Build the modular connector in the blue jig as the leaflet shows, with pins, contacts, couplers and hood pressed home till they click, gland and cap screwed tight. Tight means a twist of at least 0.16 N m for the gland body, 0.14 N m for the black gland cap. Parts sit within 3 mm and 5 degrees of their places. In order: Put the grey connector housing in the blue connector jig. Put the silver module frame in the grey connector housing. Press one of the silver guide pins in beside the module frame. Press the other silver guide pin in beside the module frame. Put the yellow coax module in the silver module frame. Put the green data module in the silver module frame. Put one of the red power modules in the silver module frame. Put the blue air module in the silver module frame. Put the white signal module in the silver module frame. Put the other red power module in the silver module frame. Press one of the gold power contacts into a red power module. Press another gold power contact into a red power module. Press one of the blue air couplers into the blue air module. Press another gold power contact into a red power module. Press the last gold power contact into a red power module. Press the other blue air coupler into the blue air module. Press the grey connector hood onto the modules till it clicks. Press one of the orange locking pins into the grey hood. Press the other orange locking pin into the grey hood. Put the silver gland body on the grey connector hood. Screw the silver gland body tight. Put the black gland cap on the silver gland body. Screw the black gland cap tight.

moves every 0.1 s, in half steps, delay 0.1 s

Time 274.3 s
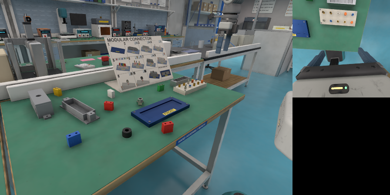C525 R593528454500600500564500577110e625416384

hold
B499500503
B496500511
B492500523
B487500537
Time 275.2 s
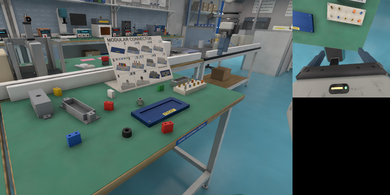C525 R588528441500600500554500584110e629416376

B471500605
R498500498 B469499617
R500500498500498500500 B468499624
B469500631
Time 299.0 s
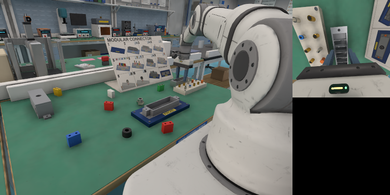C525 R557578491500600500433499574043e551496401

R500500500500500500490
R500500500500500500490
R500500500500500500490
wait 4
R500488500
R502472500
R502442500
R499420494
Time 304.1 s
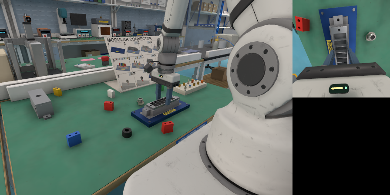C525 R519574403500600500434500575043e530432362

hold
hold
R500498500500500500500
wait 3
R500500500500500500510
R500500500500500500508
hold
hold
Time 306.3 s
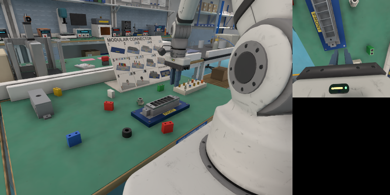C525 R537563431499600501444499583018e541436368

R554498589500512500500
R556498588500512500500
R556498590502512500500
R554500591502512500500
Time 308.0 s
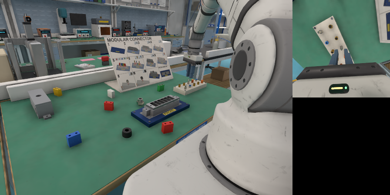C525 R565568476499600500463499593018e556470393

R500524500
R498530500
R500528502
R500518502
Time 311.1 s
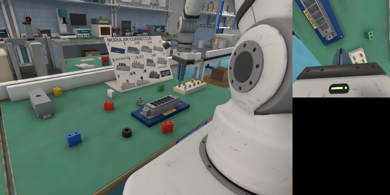C525 R539558427500600501463499593006e541431362

R464520428
R476526452
R487526478
R496516493
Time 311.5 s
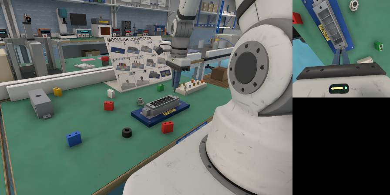C525 R532563414500600501463499593006e538430360

hold
hold
R500500500
hold
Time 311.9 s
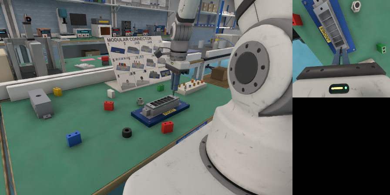C525 R532564414500600501463499593006e538430360

R500504500
R500506500
R500508500
R500508500
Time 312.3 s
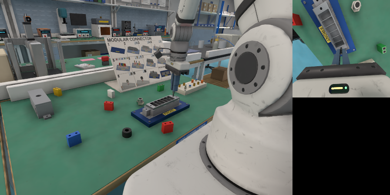C525 R532565414500600501463499593006e538430361

R500508500
R500506500
R500504500
hold
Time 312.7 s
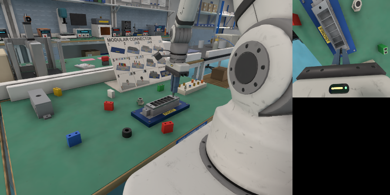C525 R532567414500600501463499593006e538431362

hold
R500508500
R500514500
R500518500
R500518500
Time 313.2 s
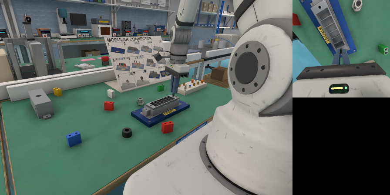C525 R532568414500600501463499593006e538432363

R500520500
R500522500498500500500
hold
hold
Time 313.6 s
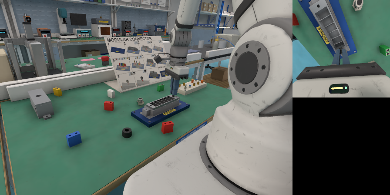C525 R532569414500600501463499593006e538433364

R500510500
R500506500500500500511
R500504500
hold
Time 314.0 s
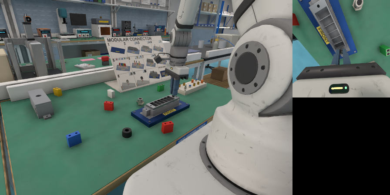C525 R532569415500600501463499593017e538433364

hold
hold
R502494498
R500484500
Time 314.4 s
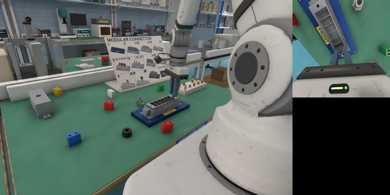C525 R532569414500600501463499593017e538433364

R500474500
R500468502
R507460515
R518458529
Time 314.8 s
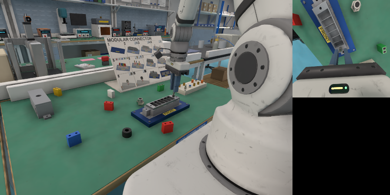C525 R532563415500600501463499593017e539430360

R532466555
R543480577
R549492588
R551498587
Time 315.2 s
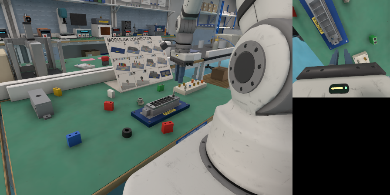C525 R541558429499600500463499593017e543433364

R549500586
R546504584
R546510580
R542518571
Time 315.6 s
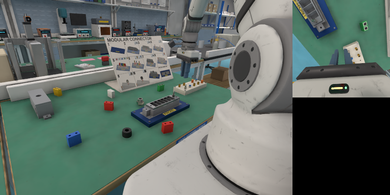C525 R551559446499600500463500593017e548442374

R532532553
R520544535
R510542516
R503530505
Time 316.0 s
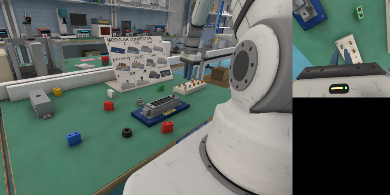C525 R556566455500600500463500593017e551450381

R500516500
hold
hold
hold
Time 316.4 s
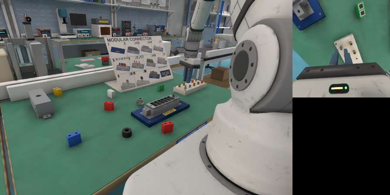C525 R556568455500600501463499593017e551451382

R498504498
R498512500
R500524500
R500530502
R500528500
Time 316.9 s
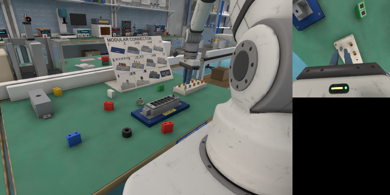C525 R556572455500600501463499593017e551454384

R500520500
hold
hold
R500500500500500500482
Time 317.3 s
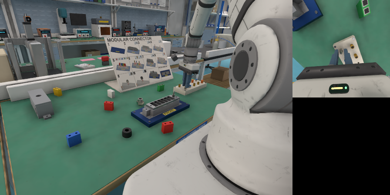C525 R556575455500600501463499593017e551455385

hold
hold
hold
hold
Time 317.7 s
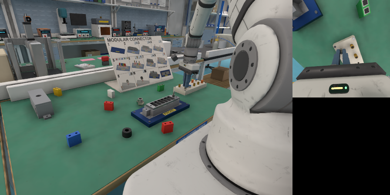C525 R556575455500600500463499593006e551455385

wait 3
R500490500
R500478500
R500464500
R500452500
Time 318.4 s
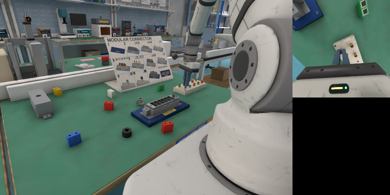C525 R556571455500600501463499593006e551453383

R500432500
R497414495
R479420470500502500500
R457440442500506500500
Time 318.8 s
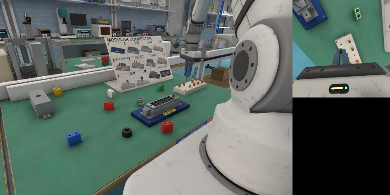C525 R554556453500600501464499593006e550444376

R440466421500506500500
R432484412500506500500
R432496410498506500500
R432498410498508500500
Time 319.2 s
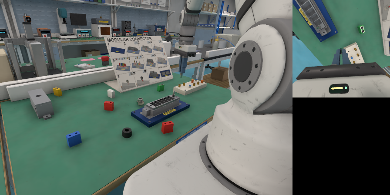C525 R541552435500600501468499595006e543433364

R432498410498508500500
R431498408500506500500
R432500410500506500500
R434500410500508502500
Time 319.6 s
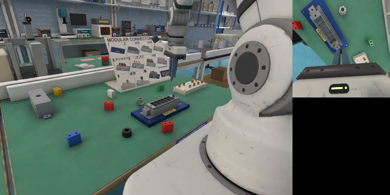C525 R526552417500600501473499596006e536425353

R434500412498508502500
R437502413498506500500
R438510419498506500500
R444518428
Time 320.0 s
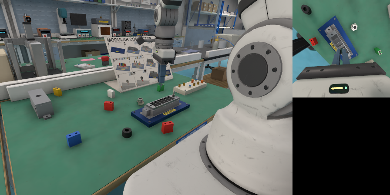C525 R512553399500600501478499598006e531421344

R463536449500504500500
R479552470
R491552488
R495538497
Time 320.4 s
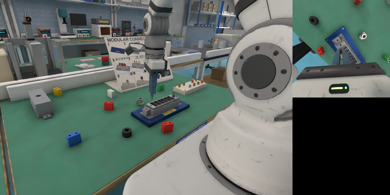C525 R507562392500600501480499598006e526423347

R500518498500500502500
R500506500
hold
hold
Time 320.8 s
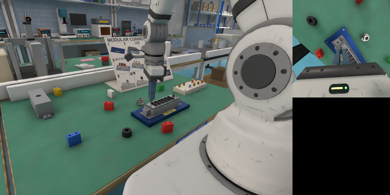C525 R506564392499600501480499598006e525425349

R500502500
R500504500
R500508498498502500500
R500508498
R500508500
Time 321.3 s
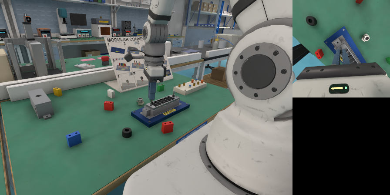C525 R506566391499600500481499598006e524425350

R500508500
hold
R500502500
hold
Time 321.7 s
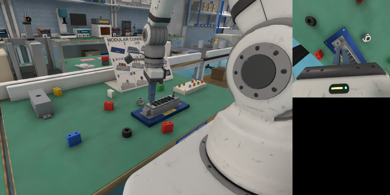C525 R506567391499600501481499598006e524426351

hold
R500508500
R500514500
R500518500
